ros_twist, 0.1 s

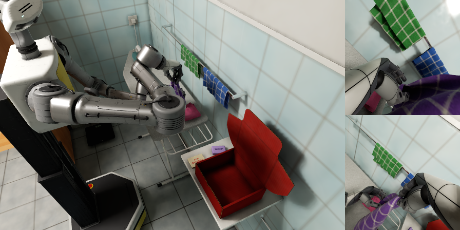R 608 -31 355, 10 2 -99, 97 23 10, 0, tips 18 48 133, 25 59 135, 7 58 135, -11 54 131. L 660 10 197, 37 -93 -8, -91 -37 19, 30, tips 15 -28 134, 25 -74 135, 7 -74 135, -11 -74 131. Base. Camera 283 -881 999, 24 67 -70, 92 -39 -6

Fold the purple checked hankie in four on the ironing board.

right_twist: {linear: {x: 0.000, y: 0.000, z: 0.000}, angular: {x: 0.00, y: 0.00, z: 0.00}}
right_gripper: {position: 0.000}
right_thumb: {thumb_x: 0.000, thumb_y: 0.000, thumb_z: 0.000}
right_index: {index_x: 0.000, index_y: 0.000, index_z: 0.000}
right_middle: {middle_x: 0.000, middle_y: 0.000, middle_z: 0.000}
right_ring: {ring_x: 0.000, ring_y: 0.000, ring_z: 0.000}
left_twist: {linear: {x: 0.000, y: 0.000, z: 0.000}, angular: {x: 0.00, y: 0.00, z: 0.00}}
left_gripper: {position: 0.028}
left_thumb: {thumb_x: -0.001, thumb_y: -0.016, thumb_z: 0.000}
left_index: {index_x: 0.000, index_y: 0.000, index_z: 0.000}
left_middle: {middle_x: 0.000, middle_y: 0.000, middle_z: 0.000}
left_ring: {ring_x: 0.000, ring_y: 0.010, ring_z: 0.000}
cmd_vel: {linear: {x: 0.000, y: 0.000}, angular: {z: 0.00}}
